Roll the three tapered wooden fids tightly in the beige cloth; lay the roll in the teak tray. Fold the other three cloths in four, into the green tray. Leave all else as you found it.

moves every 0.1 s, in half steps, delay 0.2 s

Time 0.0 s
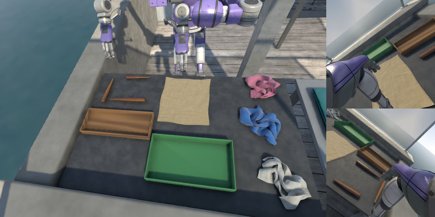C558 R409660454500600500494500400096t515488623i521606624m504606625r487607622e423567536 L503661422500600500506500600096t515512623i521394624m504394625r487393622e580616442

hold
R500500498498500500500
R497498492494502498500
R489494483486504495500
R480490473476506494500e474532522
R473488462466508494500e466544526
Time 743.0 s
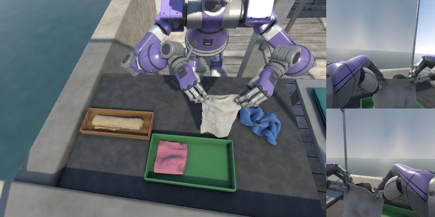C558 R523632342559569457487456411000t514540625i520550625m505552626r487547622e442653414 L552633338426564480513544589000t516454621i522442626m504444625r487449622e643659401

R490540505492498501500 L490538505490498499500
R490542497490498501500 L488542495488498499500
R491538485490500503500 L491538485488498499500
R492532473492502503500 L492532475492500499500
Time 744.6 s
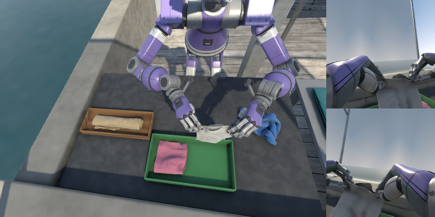C558 R517654321554562443489438422000t514540625i520550625m505552626r487547622e446666420 L546655317428559463511562578000t516454621i522442626m504444625r487449622e632671402

R497522464494500502500 L495524464494500500500
R495522464494500502500 L497522462492500499500
R495522462492502501500 L497522462492498499500
R497522462492502501500 L495522462492498499500
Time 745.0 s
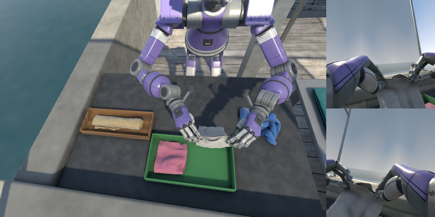C558 R516659313552560440490434425000t514540625i520550625m505552626r487547622e450668418 L545659308428557460511566575000t516454621i522442626m504444625r487449622e629671399

R497522462492502501500 L495522462492498499500
R495522462494502502500 L495520462494498500500
R495522462494502502500 L495522462494498500500
R495520462492500503500 L495520462492500501500
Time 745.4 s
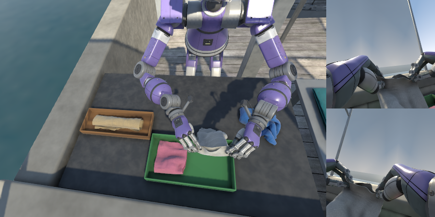C558 R515664304551558436490430429000t514540625i520549625m505552626r487547622e455670415 L544664300429555456510570571000t516454621i522442626m504444625r487449622e626669395

R495518460492500503500 L495520460492500499500
R495518460492502501500 L497520460492498499500
R495520460492504501500 L495520460494498500500
R495518460494502502500 L495518460494498500500
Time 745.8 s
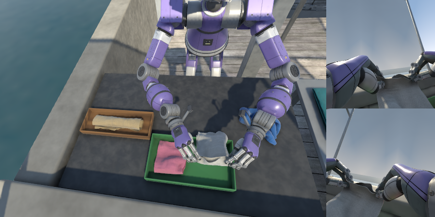C558 R514668296550555433491426433000t514540625i520549625m505552626r487547622e460670411 L543668291429552453510574567000t516454621i522442626m504444625r487449622e623664389

R495516460494502504500 L495516460492498499500
R495518462492502503500 L495520462492498499500
R495518462492502501500 L497518462494498500500
R496514470496502502500 L496512470496498500500
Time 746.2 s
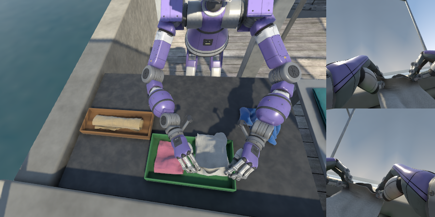C558 R512672287548552429491423437000t514540625i520549625m505552626r487547622e467669406 L541672283429549449509577563000t516454621i522442626m504444625r487449622e617658383

R497508480498502502500 L497508480496498500500
R497504492 L499504490
hold
R500498500
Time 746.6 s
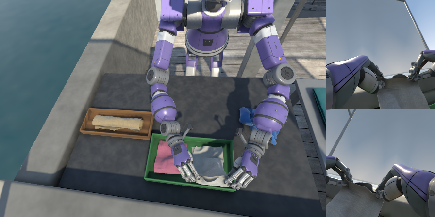C558 R511675280546550427492420440000t514540625i520549625m505552626r487547622e474667401 L541675276430547447508580560000t516454621i522442626m504444625r487449622e609655379

hold
hold
hold
R500504500504500498500 L500504500504498498500
R500510502510500499500 L500510502510498497500
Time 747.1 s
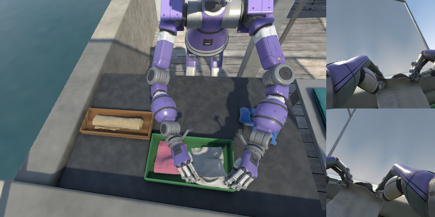C558 R511675280546550427492420440000t514540625i520549625m505552626r487547622e474666401 L540675276430547446508580560000t516454621i522442626m504444625r487449622e608655378

R500512506514500499500 L500514506514498495500
R499512510518500497500 L501512510519498493500
R499512514520500497500 L501512514521496493500
R501510518520500497500 L501510518520496495500
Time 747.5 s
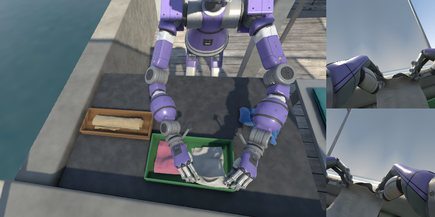C558 R511677281547555431491426434000t514540625i520550625m505552626r487547622e472665401 L540678277432553449509574566000t516454621i522442626m504444625r487449622e609655379

R502508524520500497500 L500508526518498495500
R502506530518500497500 L502504532518498495500i498518493
R504506534518500499500 L504506534519498493500
R504508534520500499500e461476507 L504506534519498493500
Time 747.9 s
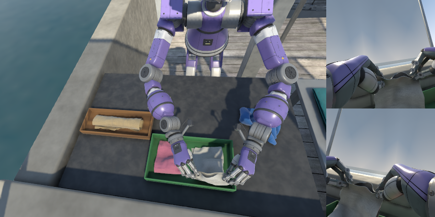C558 R512680285548564440489436424000t514540625i520550625m505552626r487547622e465662402 L541680281436563457511564576000t516454621i522442626m504444625r487449622e614657382

R504510532520500497500e466472504 L504508532518498495500r500501500
R502514530520500499500e472478504 L504514530518498495500
R504518530520500499500 L502518528519498493500
R502520528520500499500 L502520528519498491500
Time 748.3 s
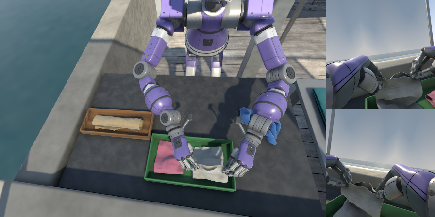C558 R513682293549571449487448416000t514540625i520550625m505552626r487547622e458659404 L542682289439571465512552585000t515454622i520442626m504444625r487449622e617663386

R502520526520500499500 L502520526519498493500
R502522524518500499500 L502522524519498493500
R504526524518500499500 L502526524517498493500
R502526522518500499500 L502526522517500493500
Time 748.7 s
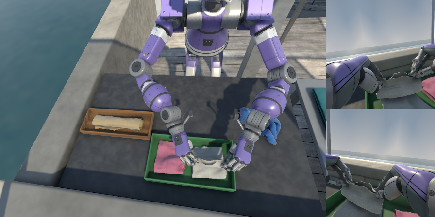C558 R513686299549577459487461409000t514540625i520550625m505552626r487547622e454656405 L543687295444579474513539591000t515454622i520442626m504444625r487449622e619665388

R503526520516498497500 L503528520516500495500
R501526516516500497500 L501526518514498495500
R501522512512500499500 L501522514512498495500
R501516508508500499500 L501514508508500497500
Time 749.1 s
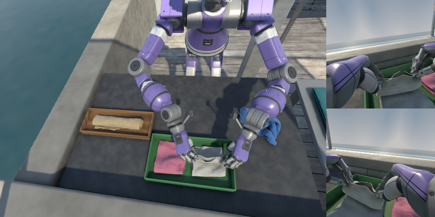C558 R514692304551580469486472405000t514540625i520550625m505552626r487547622e452655405 L543692300447583483513527595000t515454622i520442626m504444625r487449622e620665389

R500508504504500500500
L500502500
L500500500
hold
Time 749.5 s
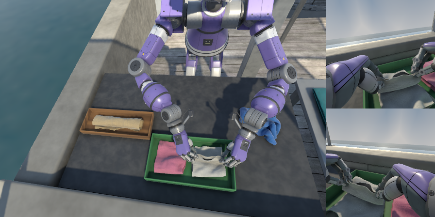C558 R514695306551582473486477404000t514540625i520550625m505552626r487547622e452655405 L543695302449585487514523596000t515454622i520442626m504444625r487449622e620665389

hold
R500500504498500500500 L500500504498500500500
R501502510496500500500 L501502510496500500500
R501504512496500500500 L501504512496500502500
R501504512496500502500 L501504512496500502500
R499506512496500502500 L501504512496500500500
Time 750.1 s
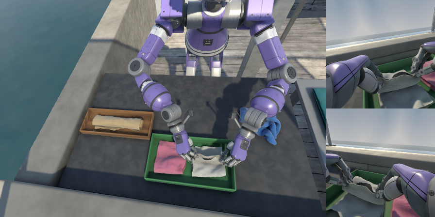C558 R514695307551582473486476404000t514540625i520550625m505552626r487547622e452656406 L543695302449585486514523596000t515454622i520442626m504444625r487449622e621666390

R499504512496500500500 L501504512496500500500
R501504512494500500500 L501506512494500502500
R501504512494500502500 L501506510494500502500
R501506512496500502500 L501506510494500500500
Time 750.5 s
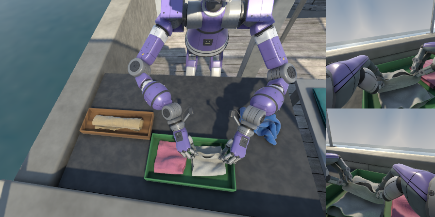C558 R514696309551581470486473405000t514540625i520550625m505552626r487547622e451658409 L544696305449584483514527595000t515454622i520442626m504444625r487449622e622668392

R501506510494500500500 L501506510494500500500
R501508510494500500500 L501506512496500502500
R501508510494500502500 L501506510496500502500
R501506510494500502500e497508510 L501506510494500502500
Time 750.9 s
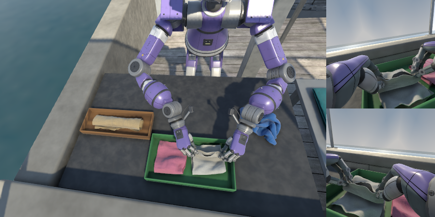C558 R515697312550580466486469406000t514540625i520550625m505552626r487547622e450662412 L544697307448583479513532594000t515454622i520442626m504444625r487449622e624670395

R501508510494500500500 L501508510494500502500
R499506508496500500500 L501506508494500500500
R499506508496500502500 L501506508496500500500
hold
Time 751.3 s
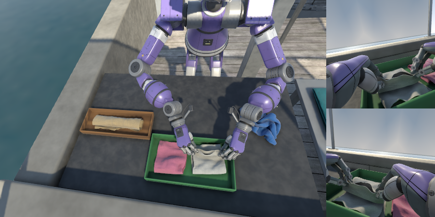C558 R515699313550579463487465407000t514540625i520550625m505552626r487547622e450664414 L544698309447582477513535593000t515454622i520442626m504444625r487449622e625673398

L500502502498500500500
hold
hold
hold
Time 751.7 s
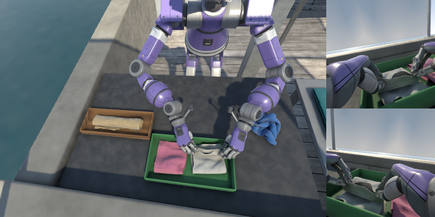C558 R515699315549578461487462408000t514540625i520550625m505552626r487547622e450666416 L544699311447581474513537592000t515454622i520442626m504444625r487449622e625674399

Rt504531486
Rt503523490i499488494m499493496r500502500 Lt502488495i500513495m500505498r500497500
R500500500500498500500t501506497i500501499m499502499r500508500 Lt501502500i500505498m500500499r500494500
Rt501501499i501503500m499501499r500507500 L500498498500502500500t500510502i501500499m500497500r500492500
R500498500t502494500i502510501m500507500r500510500 Lt500514503i500496499m500494500r500491500
R500496500t502497500i501504500m500503500r500503500 L502498500t500512503i500497500m500496501r500496500
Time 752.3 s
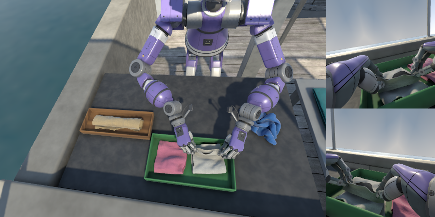C558 R515699315550578461487463408000t513540625i519551626m504552626r487549622e450666416 L544700311448581474513538592000t515455622i521442626m504444625r487447622e625674400

R500494502t501491500i501509499m500508500r500507500 L502496504t500510501i500493500m500494500r500494500
R502494506t500498500i500501499m500502500r500502500 L501494508t500503500i500497500m500498500r500497500
R501492512t500494500i500506500m500506500r500507500 L501492512t500504500i500494500m500494500r500493500
R501490518t500498500i500502500m500502500r500504500 L505490516t500501500i500498500m500498500r500497500
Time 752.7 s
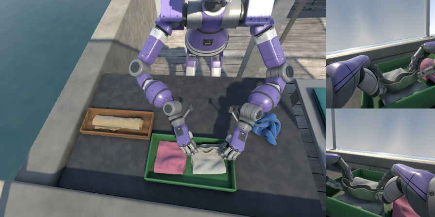C558 R515699315550578462488463408007t515536624i521558626m504558625r487557622e449665416 L544699311447581475514538592015t515469625i521439625m504439625r487439622e625674399

R500484524t500492500i500507500m500508500r500508500 L507482521t500505500i500494500m500494500r500494500
R498480526t500498500i500501500m500502500r500502500 L508478525t500502500i500498500m500498500r500498500
R498474526t500493500i500506500m500506500r500506500 L508476527t500505500i500495500m500495500r500495500
R496470524t500498500i500502500m500502500r500502500 L510470525t500502500i500498500m500498500r500498500e524486506
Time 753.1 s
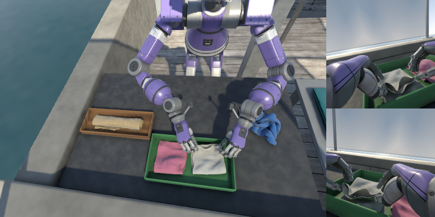C558 R515696318549578461487463408018t515530624i521564625m504563625r487564622e447665418 L545696314447581474514538592023t515472625i521434625m504434625r487433622e628674401

R496466522t500494500i500506500m500506500r500506500 L509466521t500503500i500497500m500497500r500497500
R495464520 L509466517t500502500
R495464518t500497500 L509464515
R493464516 L511462513
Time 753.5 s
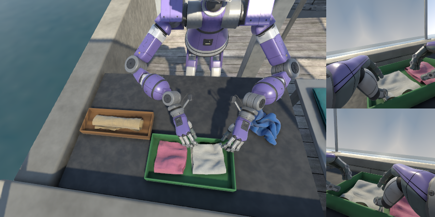C558 R515690324549578461487462408028t515525624i521568625m504569625r487569622e443663421 L547690319447581474514538592031t515476624i521430625m504430625r487429622e633672403

R493462516 L513462511
R491462513e480474503 L511464511
R491462511 L511464511
R489464511 L511462509
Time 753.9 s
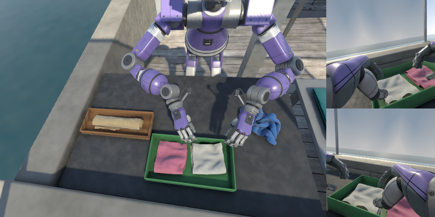C558 R513682327549578461487463408034t515523624i521571625m504572625r487572622e440660422 L550682322447581474514538592034t515477624i521429625m504429625r487428622e636668403

R491462509 L512460505
R489462507 L512462505
R492472505 L510472503
R494480504 L506480500
